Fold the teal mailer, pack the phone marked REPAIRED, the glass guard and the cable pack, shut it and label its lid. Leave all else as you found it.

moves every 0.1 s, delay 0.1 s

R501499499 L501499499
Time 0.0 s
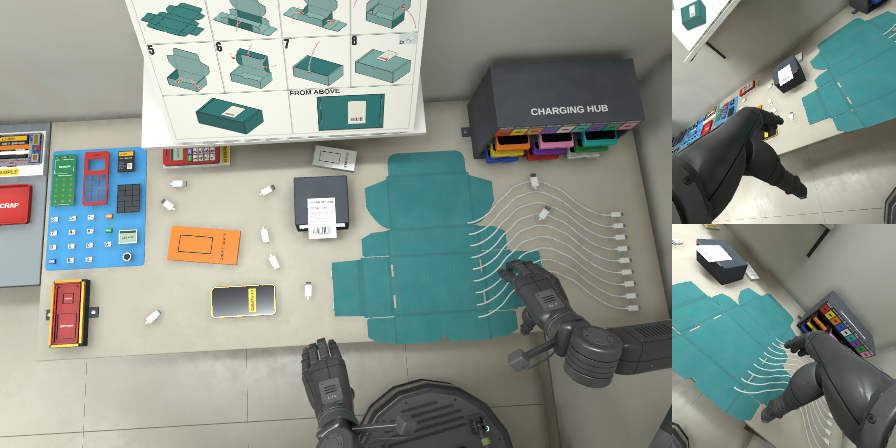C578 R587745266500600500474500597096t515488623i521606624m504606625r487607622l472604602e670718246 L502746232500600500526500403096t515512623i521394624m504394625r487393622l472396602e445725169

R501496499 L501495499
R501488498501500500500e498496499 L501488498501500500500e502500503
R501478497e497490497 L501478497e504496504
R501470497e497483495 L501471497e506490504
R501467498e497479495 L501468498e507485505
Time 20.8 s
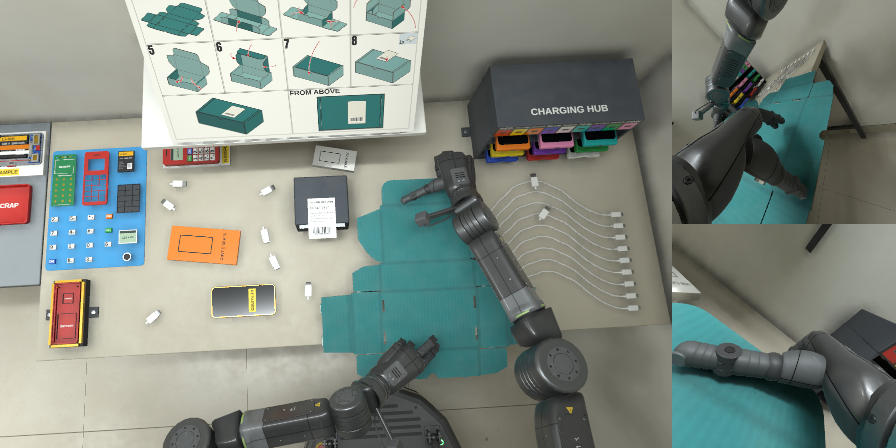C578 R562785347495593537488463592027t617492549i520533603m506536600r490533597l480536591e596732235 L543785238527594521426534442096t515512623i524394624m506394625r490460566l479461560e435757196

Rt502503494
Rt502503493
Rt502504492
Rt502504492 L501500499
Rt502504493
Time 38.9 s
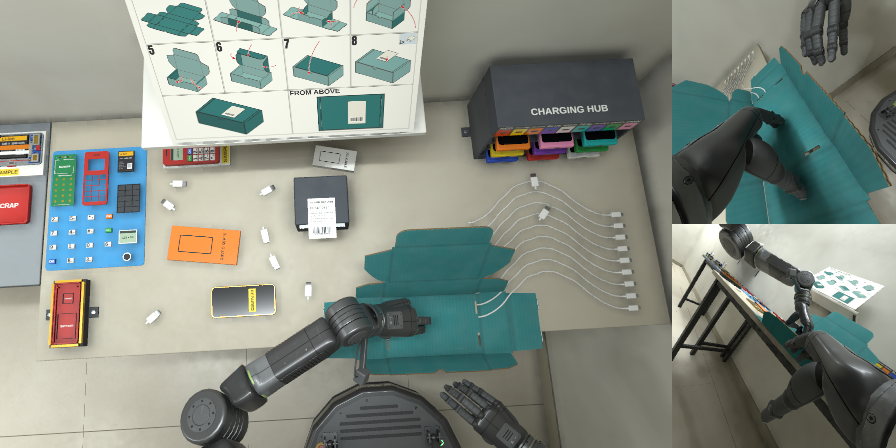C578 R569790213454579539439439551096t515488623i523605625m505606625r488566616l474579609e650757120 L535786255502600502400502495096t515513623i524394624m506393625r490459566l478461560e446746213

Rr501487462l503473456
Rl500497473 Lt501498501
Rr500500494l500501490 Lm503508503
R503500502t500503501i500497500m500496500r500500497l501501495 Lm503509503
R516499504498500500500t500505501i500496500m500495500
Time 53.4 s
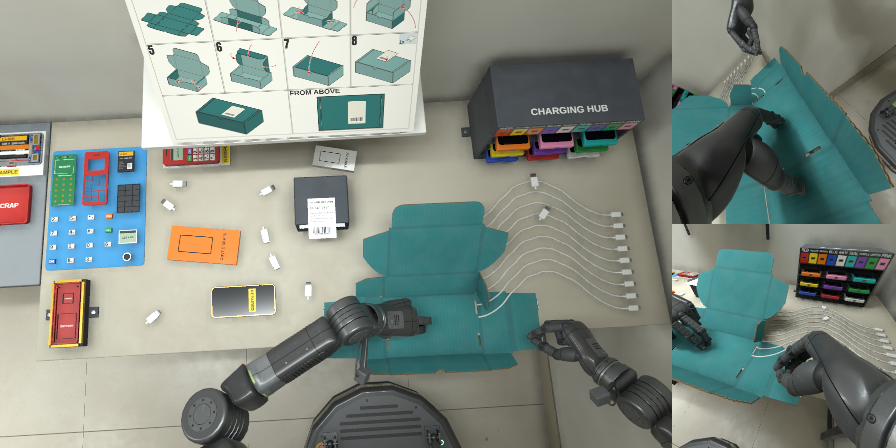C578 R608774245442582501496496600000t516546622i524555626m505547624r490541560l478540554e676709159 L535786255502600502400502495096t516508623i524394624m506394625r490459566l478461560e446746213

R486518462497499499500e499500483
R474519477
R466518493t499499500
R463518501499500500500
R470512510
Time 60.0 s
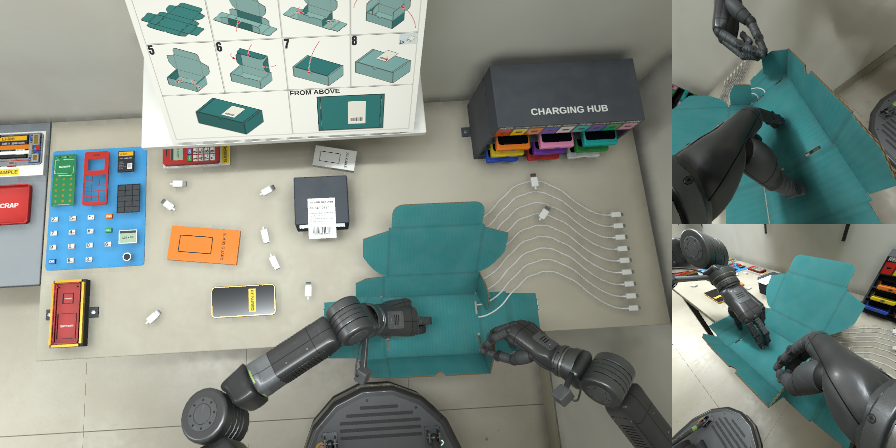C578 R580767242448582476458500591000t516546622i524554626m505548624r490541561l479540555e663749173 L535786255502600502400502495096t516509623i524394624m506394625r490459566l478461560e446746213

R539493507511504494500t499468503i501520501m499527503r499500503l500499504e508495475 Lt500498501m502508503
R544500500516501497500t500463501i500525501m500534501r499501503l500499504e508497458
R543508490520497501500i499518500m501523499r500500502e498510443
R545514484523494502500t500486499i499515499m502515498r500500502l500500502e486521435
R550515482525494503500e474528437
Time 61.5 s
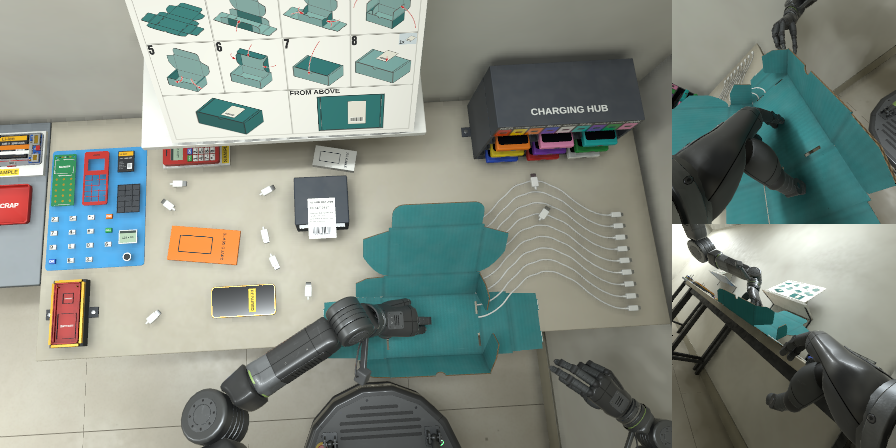C578 R627800230438562548452421538064t515507625i524587626m506586626r490540566l478539560e631780136 L535786255502600502400502495096t515508623i524394624m506393625r490459566l478461560e446746213

R484511514
hold
Lm502509503
hold
hold
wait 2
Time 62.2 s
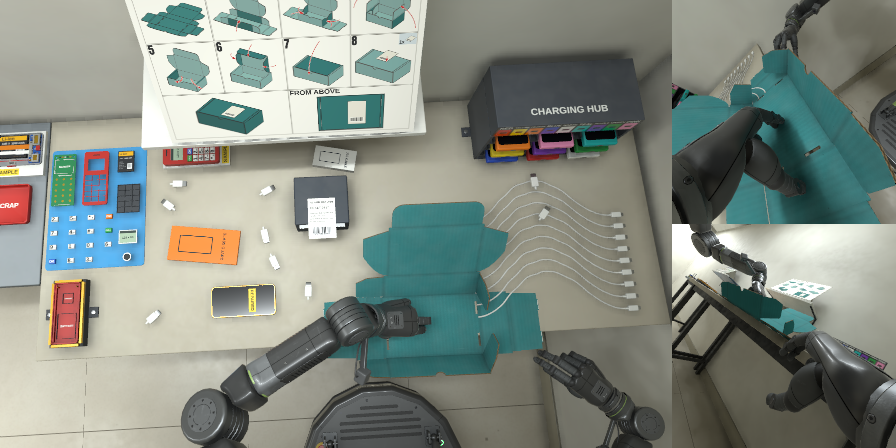C578 R622804234438562548451421538064t515507625i524587626m506586626r490540566l478539560e628782141 L535786255502600502400502495096t516508623i524394624m506393625r490459566l478461560e446746213

Lt501499500
R498499502
R492499509
R485498517
R484496519
R488492515
R494485508
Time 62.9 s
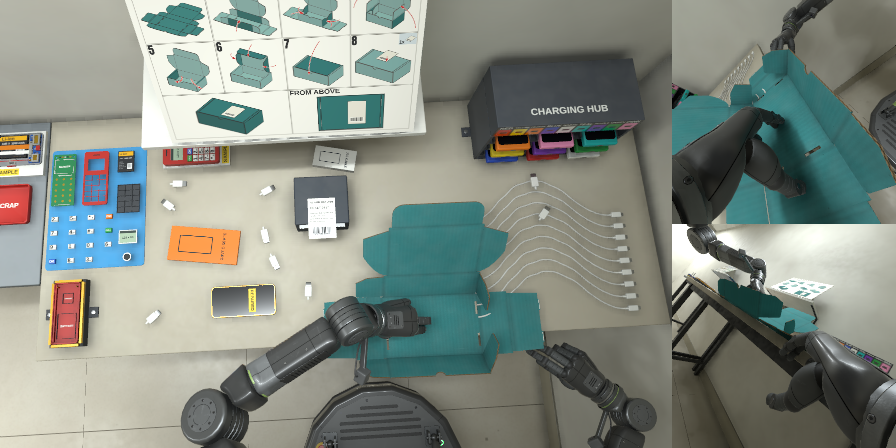C578 R618803239438562548451421538064t515507625i524587626m506586626r490540566l478539560e627783143 L535786255502600502400502495096t516508623i524394624m506393625r490459566l478461560e446746213

R498478504 Lm502509502
R500470502499497498500
R500465503498493497500e523489505
R498462507497487496500
R495462510497484496500
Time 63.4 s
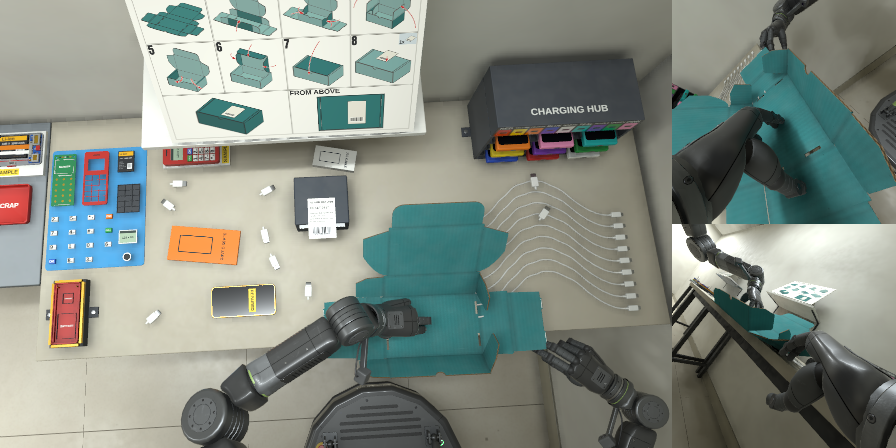C578 R617791241437564543447423536064t515507625i524587626m506586626r490540566l478539560e631782144 L535786255502600502400502495096t516508623i524394624m506394625r490459566l478461560e446746213

R490462512497481495500m501502500
R486463513497479494500
R481467517498479495500m501502499 Lt500499500
R477470520499479498500
R472474523500479500500 Lt500499501
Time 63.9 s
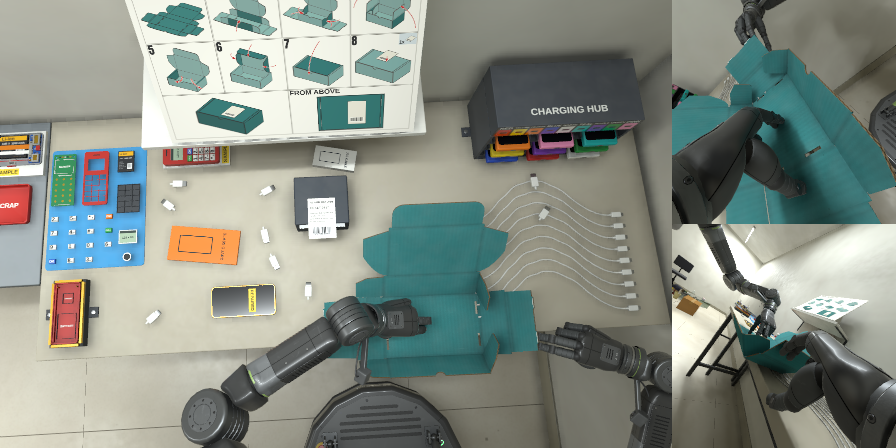C578 R611775246432571519432429520064t515507625i524587626m507586625r490540566l478539560e645774161 L535786255502600502400502495096t516508623i524394624m506394625r490459566l478461560e446746213

R469477523500479500500m500502500
R467482521500482500500
R466487517500485500500
R464491511500491500500m499500501 Lt499499500m502508503
R463495505
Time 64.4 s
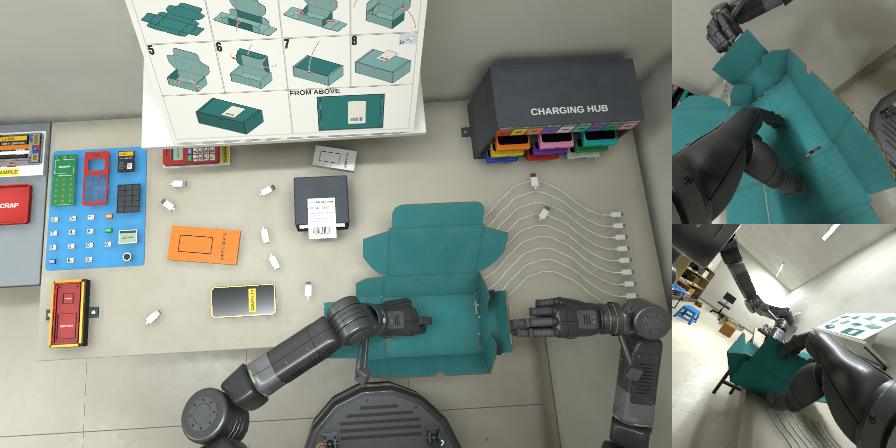C578 R596766254429571498429429498064t515507625i524586626m507588625r490540566l478539560e642769185 L535786255502600502400502495096t516508624i524394624m506394625r490459566l478461560e446746213

R465501501i499501499m499499500
R469507499m500499500
R474512499500500498500
R479514500501500494500
R484516500501500488500
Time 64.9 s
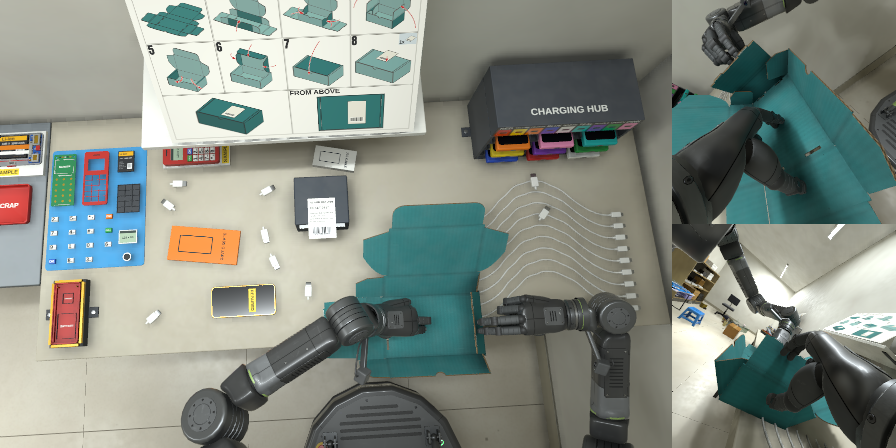C578 R582768255431572497428431497064t515507625i523587625m506587625r490540566l478539560e636772188 L535786255502600502400502495096t516507623i524394624m507394625r490459566l478461560e446746213

R489515500501501483500 Lm501508502
R494514500500500479500i500500501
R498512500500500479500
R505501500500500483500m500496500
R512488500500500489500m500494500 Lt499500500
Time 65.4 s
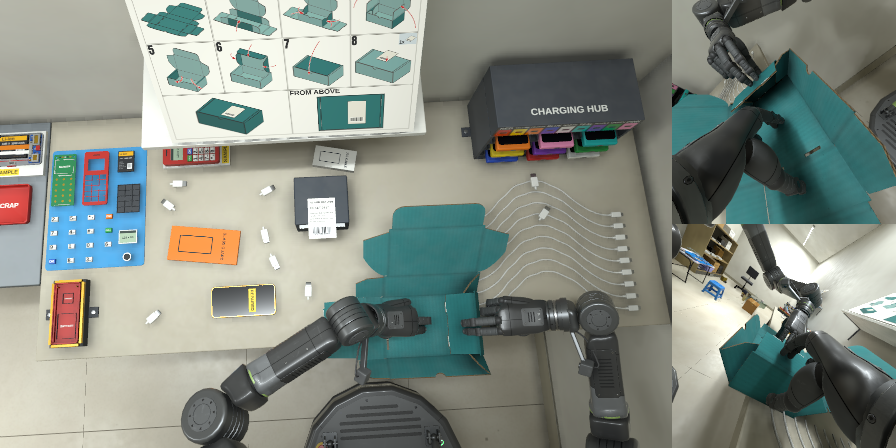C578 R579775255453588498412453496067t515507625i523588626m506591625r490540566l478539560e638769190 L535786255502600502400502495096t516508623i524394624m506394625r490459566l478461560e447746213

R517471500501500489500m500493500 Lt499500499
R516459499501500487500m500494500
R511452497501500483500m500498500
R506454494500500481500m500502500
R503467495500500486500i501500500
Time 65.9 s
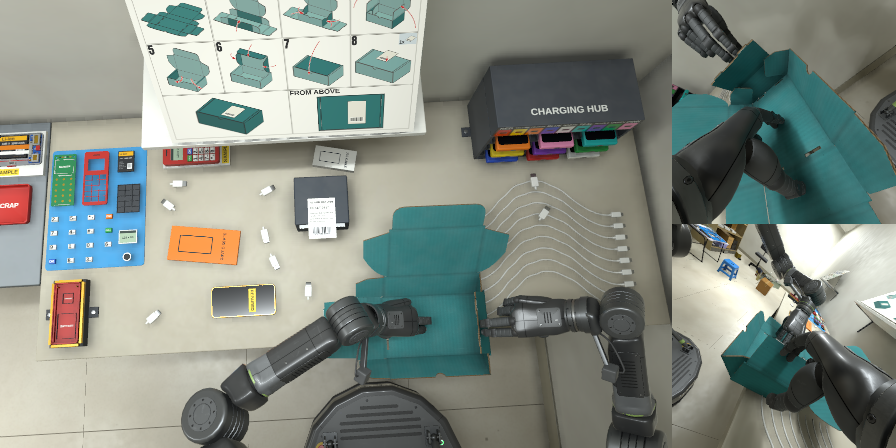C578 R586760254474597499404474496063t515508625i523586626m506584625r490540566l478539560e644760196 L535786255502600502400502495096t515508622i524394624m506394625r490459566l478461560e446746213

Ri501500499 Lm502508503
hold
R500500500500500500500
hold
R499499500
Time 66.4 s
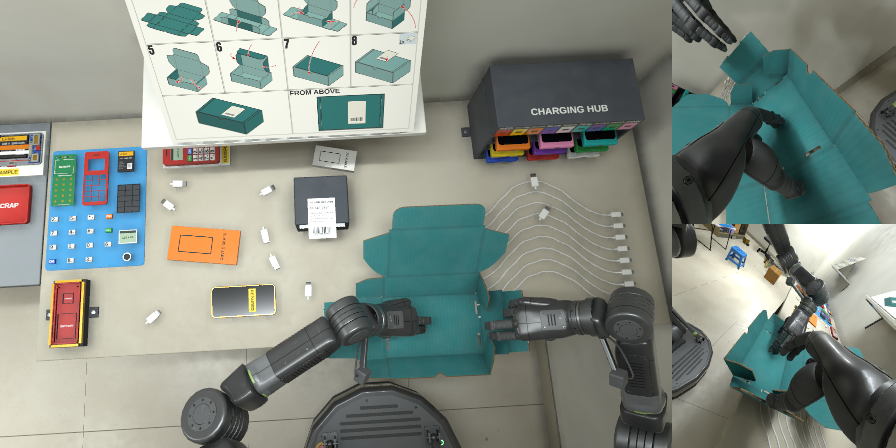C578 R588754253483599499402483496064t515508625i524586625m506586625r490540566l478539560e646754201 L535786255502600502400502495096t515508622i524394624m507393625r490459566l478461560e446746213

Lm501508503
Ri500500501
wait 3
R491497497495512499500t500502500i500498500m500497500 Lt500500501m501508502
R482495494491525499500t500507500i500493500m500495500
R476494490487536498500t500510500i500490500m500495500
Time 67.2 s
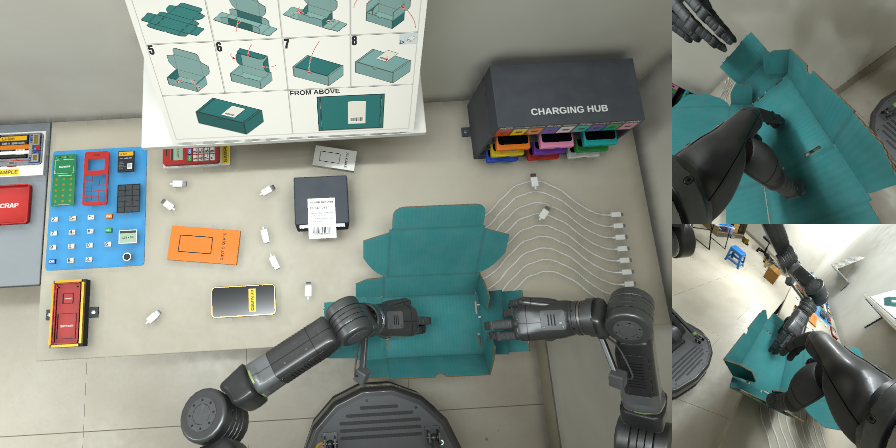C578 R587754253483599498401483500063t515508625i524586626m506586625r490540566l478539560e646754201 L535786255502600502400502495096t515508623i524394624m506394625r490459566l478461560e446746213

R475495487486540498500t500504500i500496500m500495500
R477498484485543498500t500503500i500496500m500495500
R480503482484545498500t500499500m500499500
R485509479484547498500t500508499i499494499m500497499r500500499l501500499 Lt501500499
R489514476483548498500t500501500i500499500m500498500r500500501l501500500e500508492
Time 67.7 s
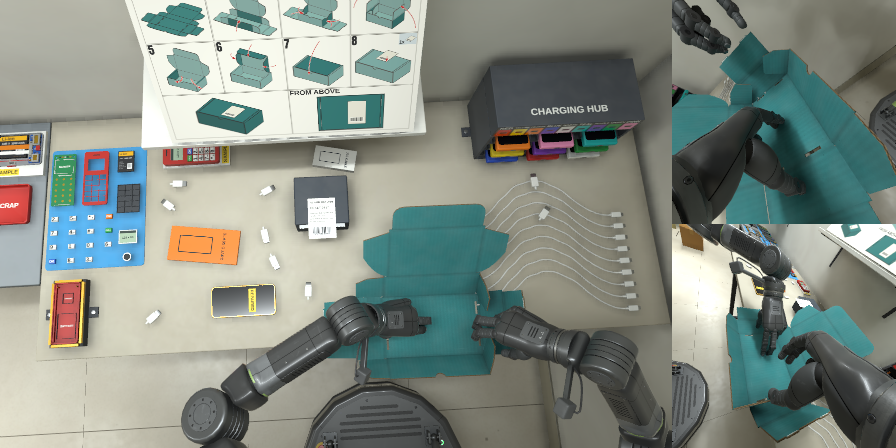C578 R576752246482598487422494563048t515515625i524577626m506578625r490540566l478539560e649755196 L535786255502600502400502495096t515508623i524394624m506394625r490459566l478461560e447746213

R492518475483548498500t500505499i500497499m500496499r500500499l500500499
R493520477484546499500t499499500i500502500m500499500r500500501l500500501e497504500
R491521482488537499500i500501500l500500501e497501503
R489521486491525499500l501500500e498499504
R486520490495513499500t500499500e497500504
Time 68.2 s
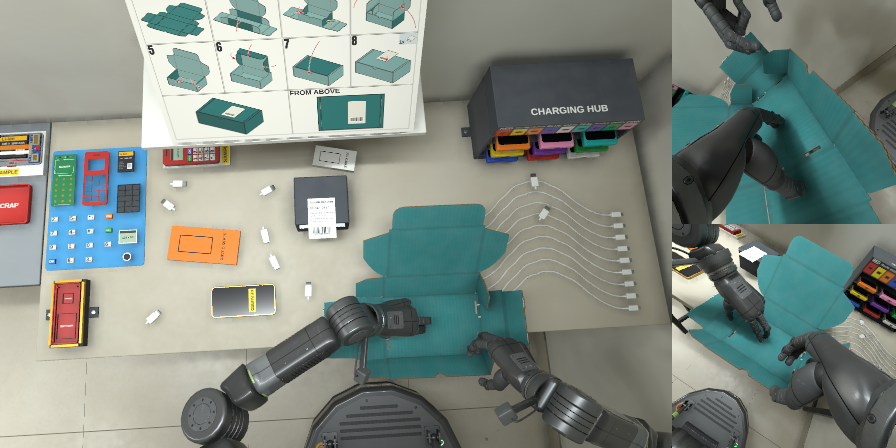C578 R572761234472594480485516598042t515519624i524576625m506576625r490540566l479539560e649757195 L535786255502600502400502495096t515508622i524394624m506393625r490459566l478461560e446746213

R486519493e498502500
R491524498e500507492
R496529503
R499533506
R500531507
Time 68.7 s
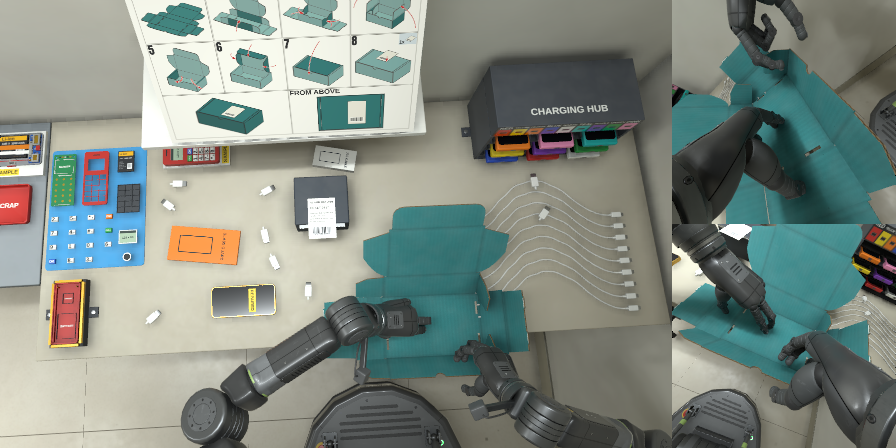C578 R567772232470593479497521598043t515518624i524576625m506576625r490540566l479539560e648759193 L535786255502600502400502495096t515508622i524394624m506393625r490459566l478461560e446746213

R500521504
R500509502
hold
hold
hold
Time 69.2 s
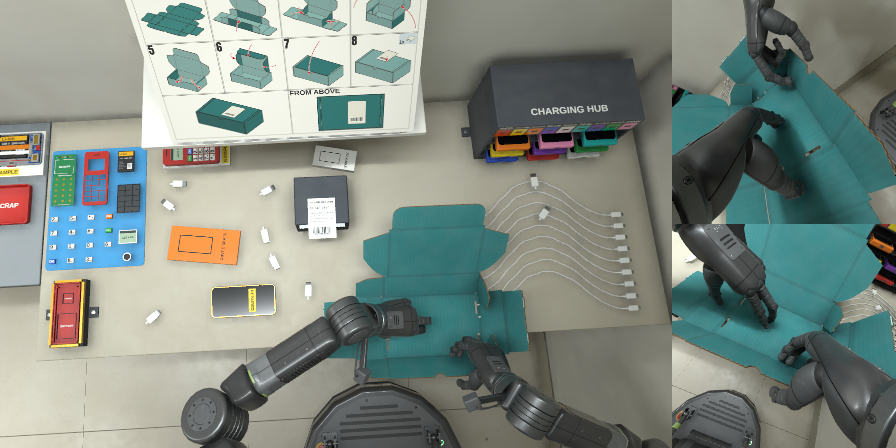C578 R567781233470593479496521598043t515518624i524576625m506576625r490540566l479539560e649761188 L535786255502600502400502495096t515508622i524394624m506393625r490459566l478461560e446746213

hold
R499498502t500505500i500495500m500496500
R499497503
R500497504i500495500m500496500 Lt501500500m502508502
R500497504t500504500i500495500m500496500
R500497505i500495500m500496500 Lm502508503
R499497505t500499500i500495500m500496500
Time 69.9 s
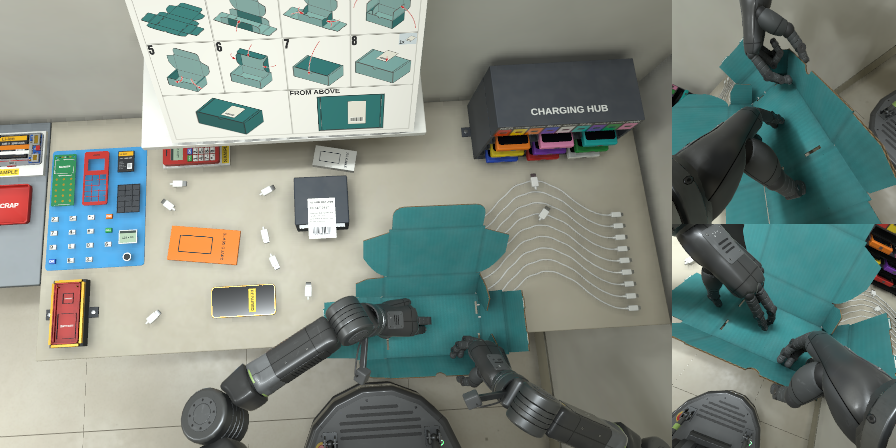C578 R567780235470593479496521598032t515523624i524569625m506571625r490540566l479539560e648761189 L535786255502600502400502495096t516508622i524394624m506393625r490459566l478461560e446746213

R499497505i500495500m500496500
R499498505i500495500m500496500
R500498505i500495500m500496500
R500498505i500495500m500496500
R499498505i500494500m500496500
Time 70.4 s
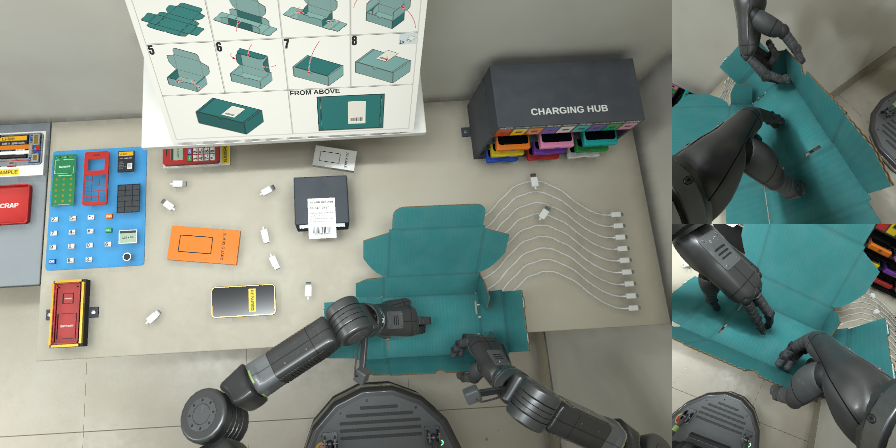C578 R567779237470593479496521598028t515520624i524562626m506565625r490540566l479539560e647761191 L535786255502600502400502495096t516508622i524394624m506393625r490459566l478461560e446746213

R499498505i500494500m500496500
R499499505i500494500m500496500 Lm502509502
R500499505i500494500m500496500
R500500505i500495500m500496500
R500500505m500496500
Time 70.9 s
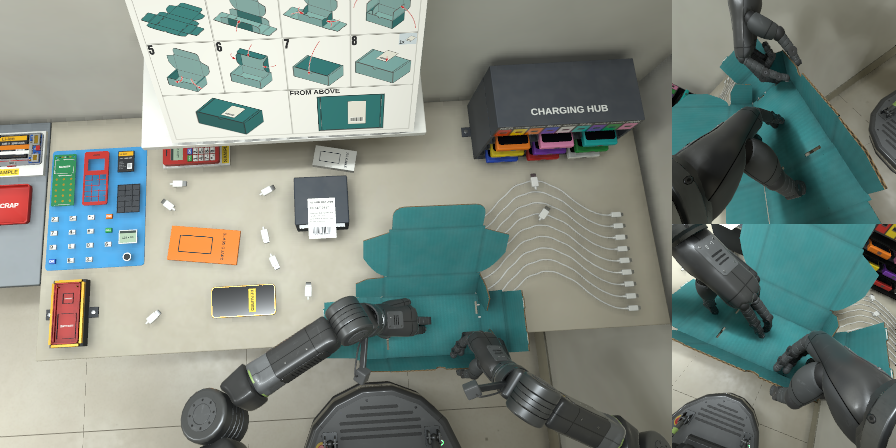C578 R567778239470593479496521598021t515520624i524553626m506559625r490540566l479539560e647761192 L535786255502600502400502495096t516508622i524394624m506393625r490459566l478461560e446746213

R499501504m500496500
R499502502m500495500
Rm500495500
Rt500507499i499497499m500500499
Rt501517497i498492497m499497497r500500498l500500498
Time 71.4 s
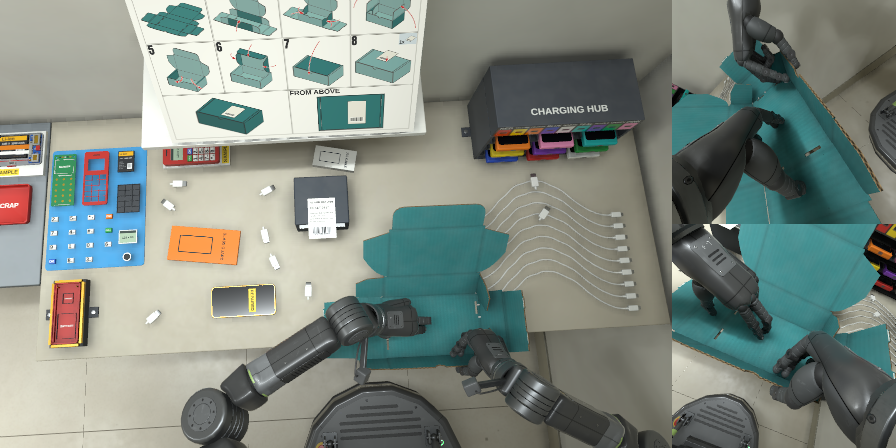C578 R567779240470593479496521598016t515520624i524551626m506552625r490540566l479539560e646761192 L535786255502600502400502495096t516508622i524394624m507393625r490459566l478461560e446746213

Rt502528493i496488495m499493495r500500497l500500497 Lm501509503
Rt503532489i496486493m499488493r500500497
Rt503525490r500500497l501500497
Rt503526490i496485492m499489495r500500497
Rr500500497l501501498
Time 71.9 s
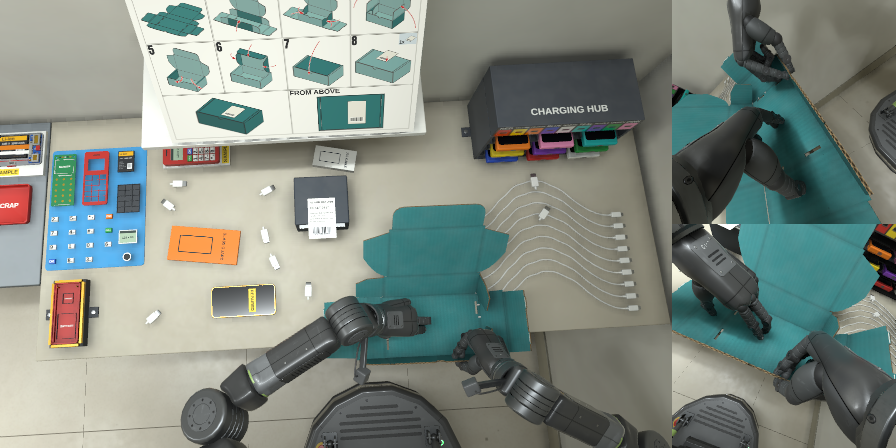C578 R567779240470593479496520598000t515533623i521546624m506548622r490540563l479539556e646761192 L535786255502600502400502495096t516508622i524394624m506393625r490459566l478461560e446746213

Rr500500497l500500498
R500501503l500500498 L496512500
R499501507t503526489r500501497l500500498 L496512504
R499501512 L496512510
R499501517499499500500 L496512515
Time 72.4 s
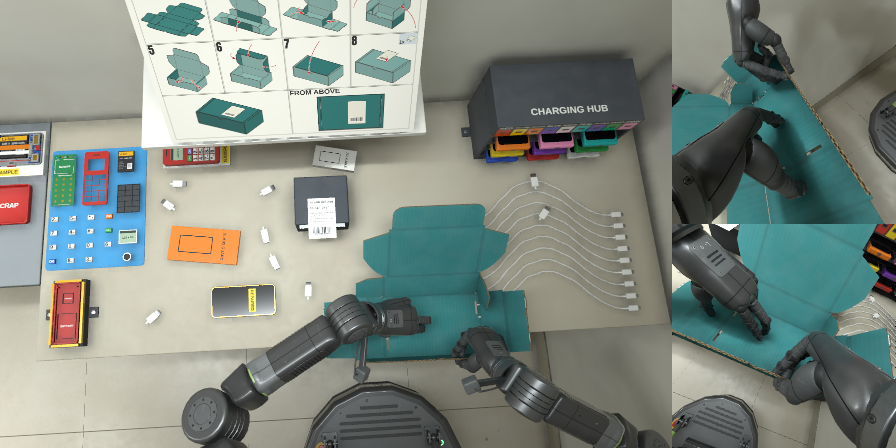C578 R567778241470593480496520598000t515533623i523544624m506546622r490540559l479540553e646761193 L535786256502600502400502496096t517508622i524394624m509393625r490459566l478461560e447746213

R499501521i495487493r500501498l500501499 L496512519498499506500t499500500
R499501522 L496512520498498506500
R499501520 L495512518t499502501
R499501517r499501499l500501499 L495512515t499504501
R499501513 L496512510m496508502
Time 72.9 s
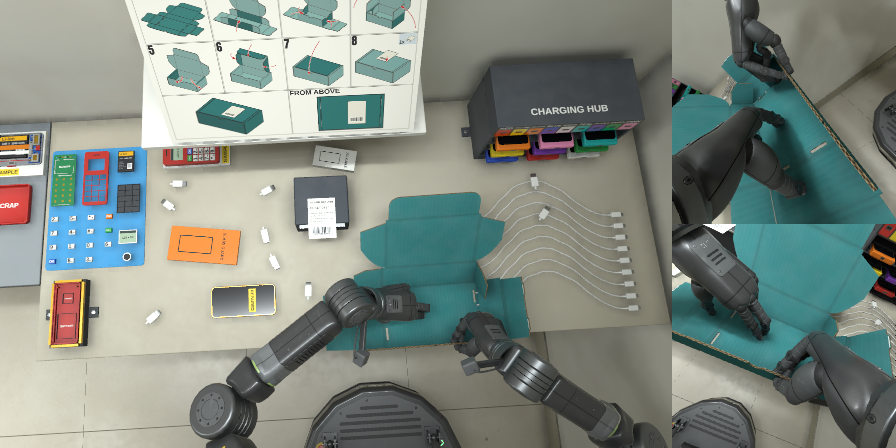C578 R567778249471593478495521598000t515533623i522545624m506546622r490541556l478541552e644760197 L534786263502600501400502495096t516509623i524394624m511394625r490459566l478461560e450745215

L496512506
Lm495507503
Lm495506503
Lm494506503
L496509502497495504500
L495500502491486502500m493506502
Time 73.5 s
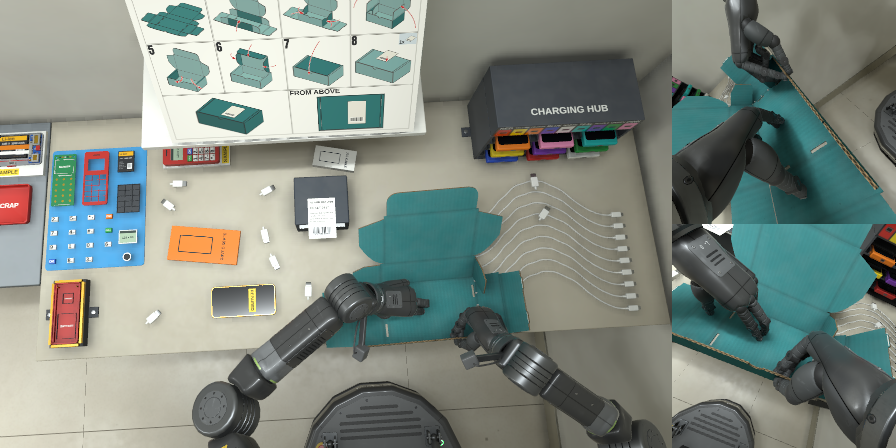C578 R566778251471593479495521598000t515533623i522545624m506546622r490542556l478542551e643760198 L534786265502600501400502496096t515512623i524394624m509395625r490459566l478461560e452745216

L494488502484477499500m493506502
R499501502500499500500 L492477500480470496500m495506501
L491469498479467493500m500499500e482492495
R498501501 L484469496478465492500m503494498
R497501501 L477473495476464491500m504494498
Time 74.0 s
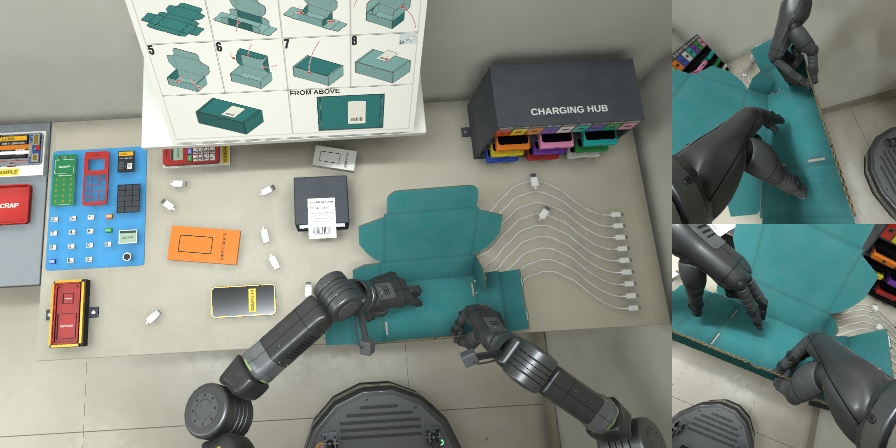C578 R566779252471593478494521598000t515533623i523545624m506546622r490542556l478542551e643760198 L532779264511597480408503461096t515512623i524394624m502400627r490459566l478461560e447744215

R496501502 L468479494475462490500
R496501502 L461484494475461489500
R496501502 L456489494475461489500
R496501502 L454494495475462489500m500499500
L455499498475462489500
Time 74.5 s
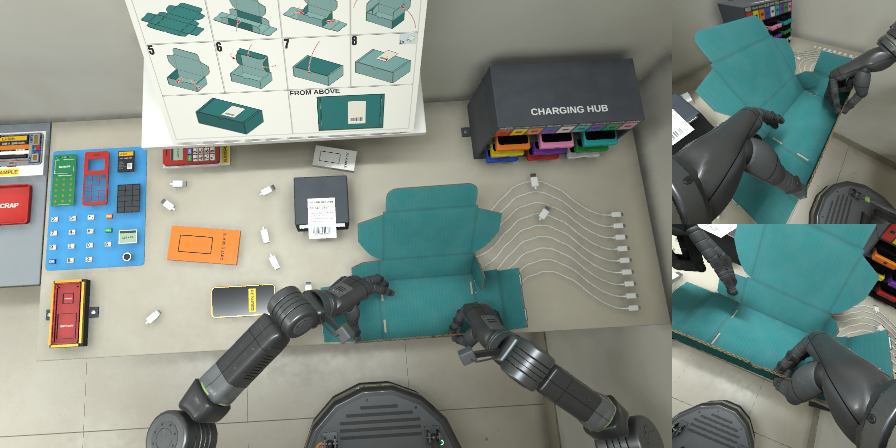C578 R565778253471593478494521598000t515533623i523545624m506546622r490542556l478542551e641760199 L518769261546580462448490415096t515512623i524394624m506394625r490459566l478461560e431743203

L458503501478466491500e471493467
L463505504485477494500
L466505506492488497500
L471506507497495498500
L476505507
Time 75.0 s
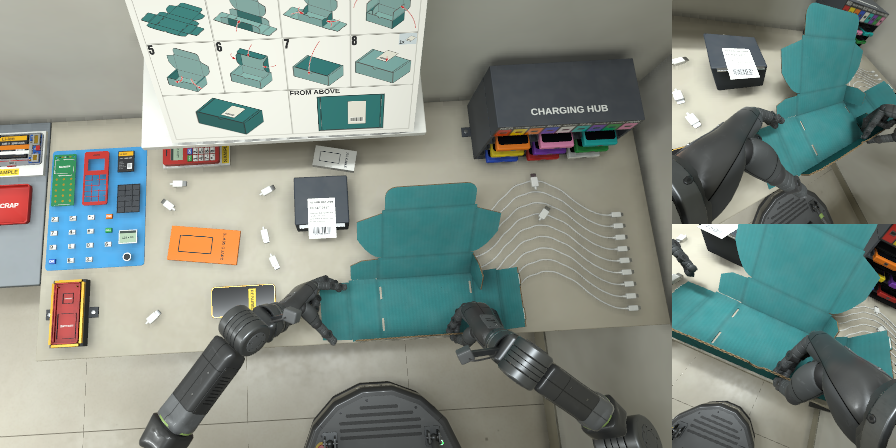C578 R565778253471593478494521598000t515533623i523545624m506546622r490542556l478542551e641760200 L500769262573561468487467407096t515512623i524394624m506394625r490459566l478461560e418741189

L486503504500500500500
hold
hold
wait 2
Lt500505499i500495498m500498499r499501502
Lt497513493i499488493m499490494r499497520l501503507
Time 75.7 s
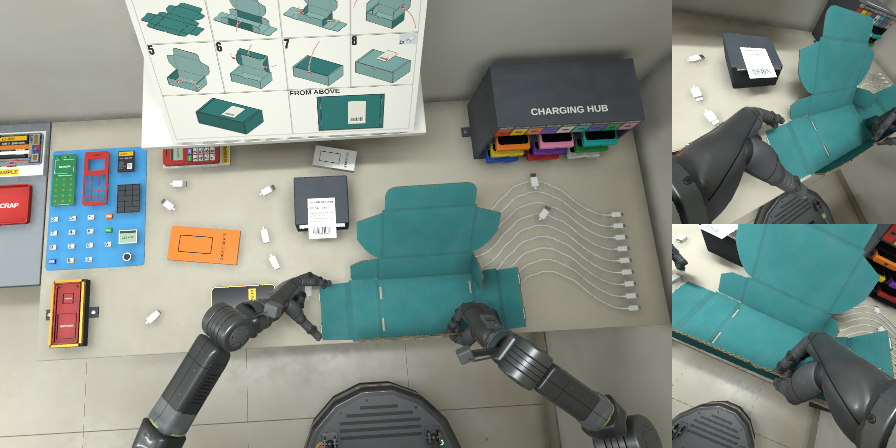C578 R564778253471593478494521598000t515533623i523545624m506546622r490542556l478542551e641760200 L494771264573560469488466407096t515512623i524394624m506394625r490459566l478461560e417741187

Lt501519488i498481488m499482488r496470544l498488535
Lt502519486i498482486m498481486r495428542l494450544
Rt504526489m498491494r500501500 Lt503513489i498491491m499489490r495415518l490419521
Lt499506494i499493493m499492493r500438496l491425492
Lt497502498r503473490l496460482
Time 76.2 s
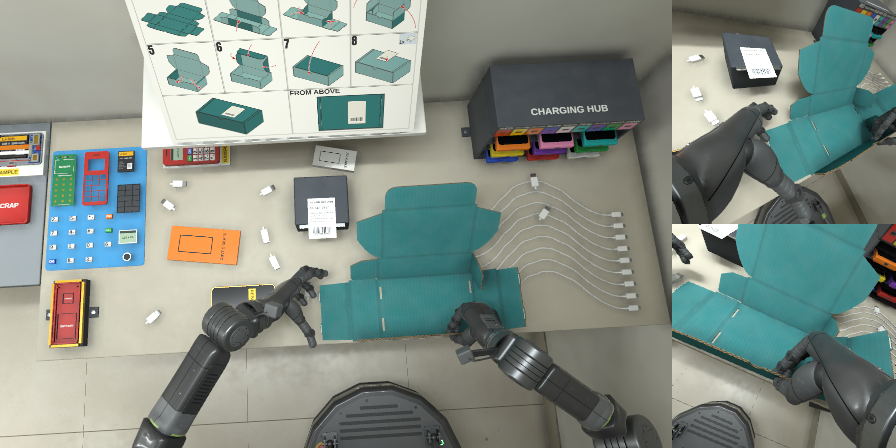C578 R564778253471593478494521598000t515533623i523545624m506546622r490542556l478542551e641760200 L494771264573560469488466407096t516534609i521374610m504374611r485398616l473418606e417741187

Lt499501499i500497498r503491495l501489490
Lr500504505l500507506
Lr499508506l499505505
Lr498512507l496506506
Lr497513506l495511508
